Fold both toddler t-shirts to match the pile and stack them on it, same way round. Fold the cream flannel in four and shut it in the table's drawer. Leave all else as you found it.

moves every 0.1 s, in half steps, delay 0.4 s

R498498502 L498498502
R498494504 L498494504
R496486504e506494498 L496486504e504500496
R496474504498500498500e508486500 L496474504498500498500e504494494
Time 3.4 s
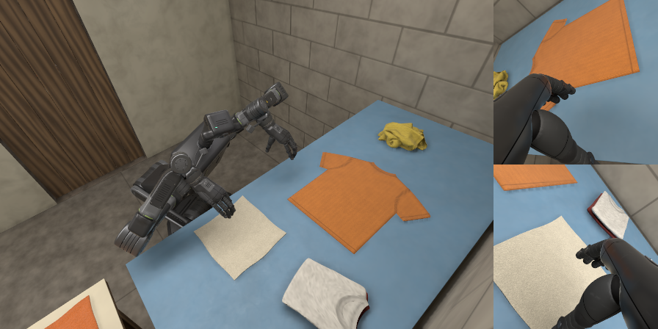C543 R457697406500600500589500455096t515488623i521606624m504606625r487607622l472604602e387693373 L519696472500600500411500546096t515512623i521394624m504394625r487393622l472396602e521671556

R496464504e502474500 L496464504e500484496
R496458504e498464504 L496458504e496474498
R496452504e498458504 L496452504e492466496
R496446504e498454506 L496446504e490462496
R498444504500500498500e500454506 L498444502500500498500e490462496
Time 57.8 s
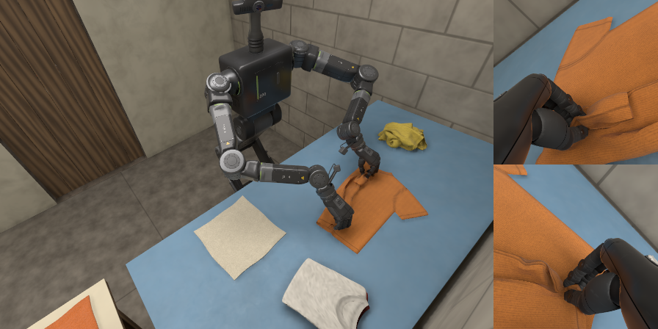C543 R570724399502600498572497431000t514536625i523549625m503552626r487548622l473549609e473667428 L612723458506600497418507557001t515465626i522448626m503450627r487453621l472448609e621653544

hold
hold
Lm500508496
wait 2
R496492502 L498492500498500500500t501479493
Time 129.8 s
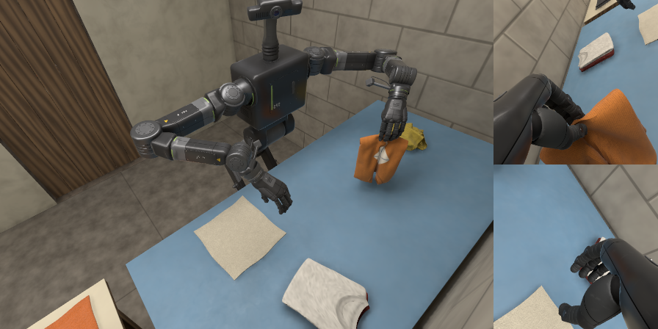C543 R509683396500600500593500463047t515516624i521578626m504578625r487578622l472580610e411628422 L612662447493598479535522591000t515463625i520448626m504449626r487453622l472451609e642638552

L505494474494470498500
L505494474494472498500
L503496472492472498500
L503496470494472496500
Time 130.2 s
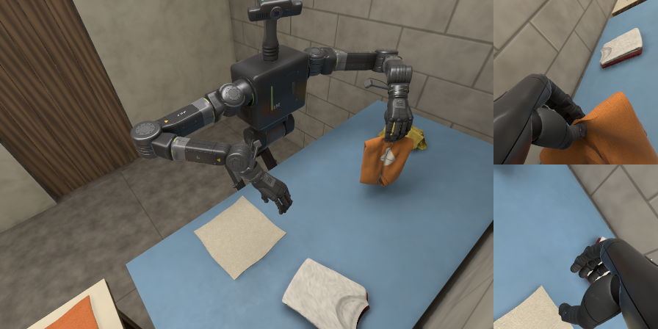C543 R509683396500600500593500463047t515516624i521578626m504578625r487578622l472580610e411628422 L613659441496596473516527595000t514463625i520448626m504449626r487453622l472451609e642638549

L501496470494472496500
L501494470494472496500
L501496470492472498500
L501496470492474498500
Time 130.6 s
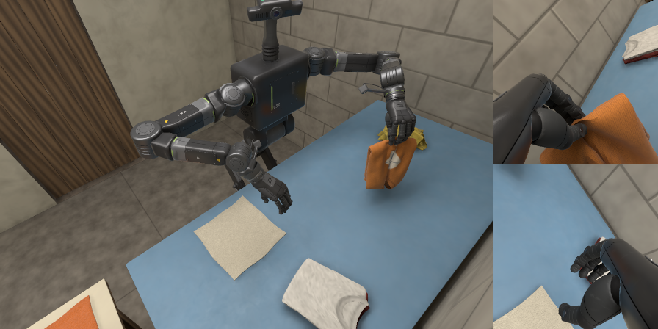C543 R509683396500600500593500463047t515516624i521578626m504578625r487578622l472580610e411628422 L614659435503595469498531595000t514463625i520448626m504449626r487453622l472451609e642639543

L501496470494474498500
L499496470494474498500
L499496470494474496500
L499496470494476496500
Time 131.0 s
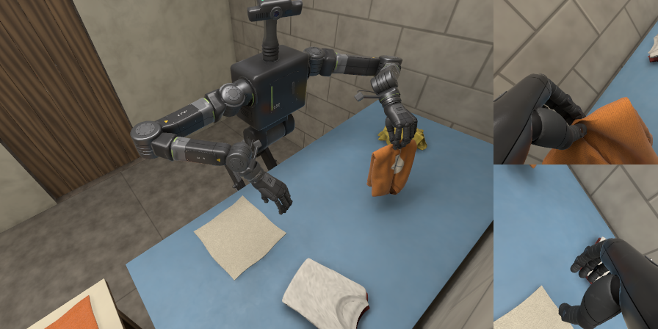C543 R509683395500600500593500463047t515516624i521578626m504578625r487578622l472580610e411628422 L615658428511593465479536591000t514462625i520448626m504449626r487453622l472451609e641641534

L499498470494476498500
L499498470494476498500
L499498472496476498500
L497496472496478498500e482496451
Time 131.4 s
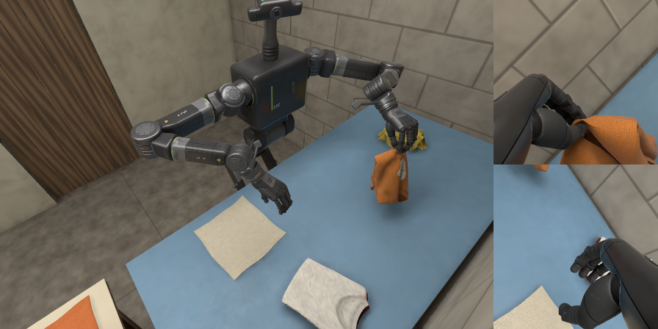C543 R509683395500600500593500463047t515516624i521578626m504578625r487578622l472580610e411628422 L615657422518592464466540585000t514462625i520448626m504449626r487453622l472451609e639643524

L497496472494480498500
L497498472494480496500
L499500474496480498500
L499498476496480498500
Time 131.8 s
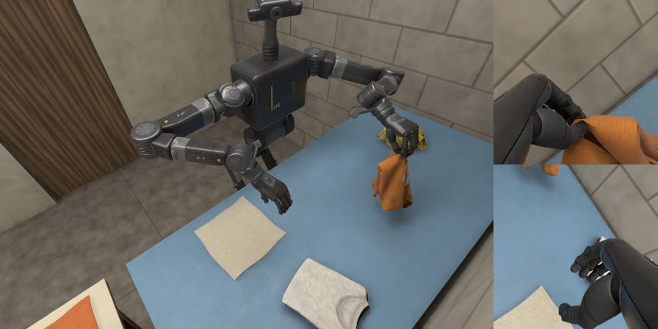C543 R509683395500600500593500463047t515516624i521578626m504578625r487578622l472580610e411628422 L614657416525590465453543577000t514462625i520448626m504449626r487453622l472451609e635644514

L499496476496482498500
L497498478496484498500
L497498478496484498500
L497498480496484498500
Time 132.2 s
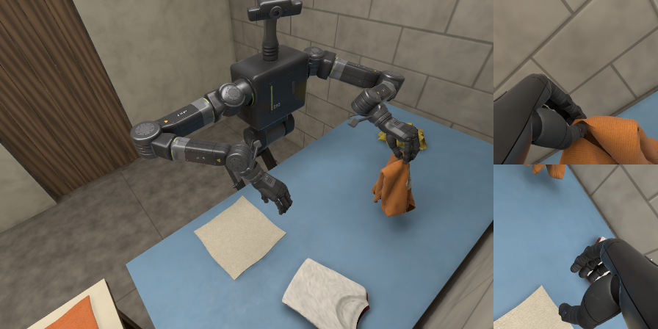C543 R509683395500600500593500463047t515516624i521578626m504578625r487578622l472580610e411627422 L614657410530589466444546569000t514462625i520448626m504449626r487453622l472451609e631644505

L497496482496486498500
L498496484496488498500
L498498484498488498500
L498498488498490500500
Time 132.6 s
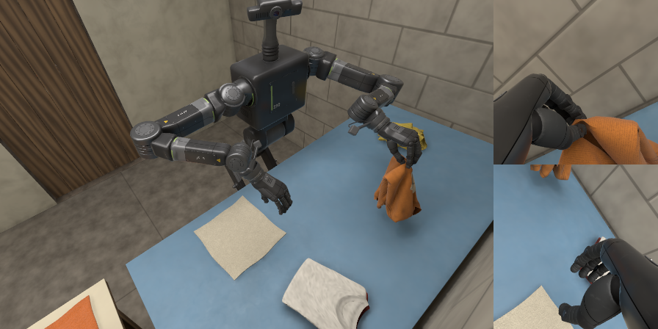C543 R509683395500600500593500463047t515516624i521578626m504578625r487578622l472580610e411627422 L614657405535588467437548560000t514462625i520448626m504449626r487453622l472451609e627644498

L500498494
hold
hold
hold
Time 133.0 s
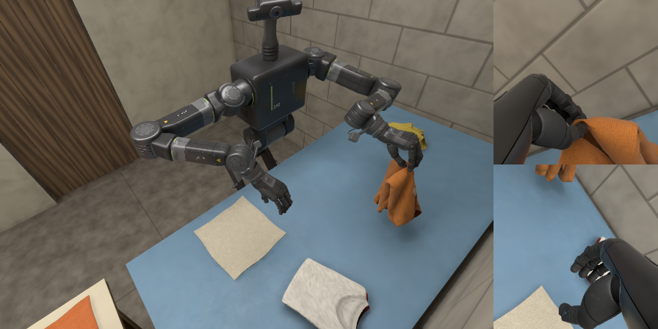C543 R509683395500600500593500463047t515516624i521578626m504578625r487578622l472580610e411627422 L613657401539587469432550554000t514462625i520448626m504449626r487453622l472451609e623644493

hold
hold
hold
L502498504
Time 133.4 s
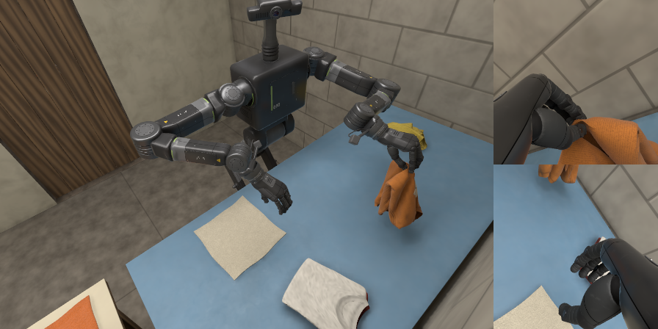C543 R509683395500600500593500463047t515516624i521578626m504578625r487578622l472580610e411627422 L613657401539587469431550553000t514462625i520448626m504449626r487453622l472451609e623644493

hold
hold
hold
hold
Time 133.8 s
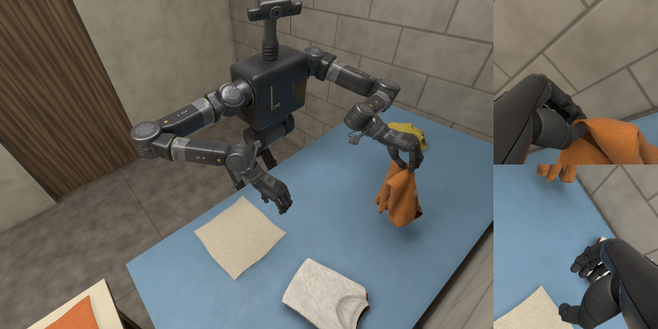C543 R509683395500600500593500463047t515516624i521578626m504578625r487578622l472580610e411627422 L613657401539587469431550553000t514462625i520448626m504449626r487453622l472451609e623644493

hold
hold
hold
hold
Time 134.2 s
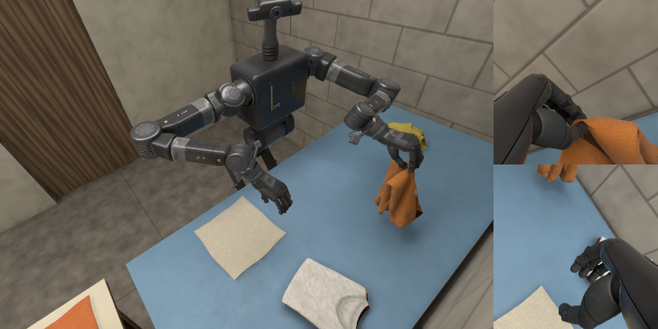C543 R509683395500600500593500463047t515516624i521578626m504578625r487578622l472580610e411627422 L613657401539587469431550553000t514462625i520448626m504449626r487453622l472451609e623645493

hold
hold
hold
hold
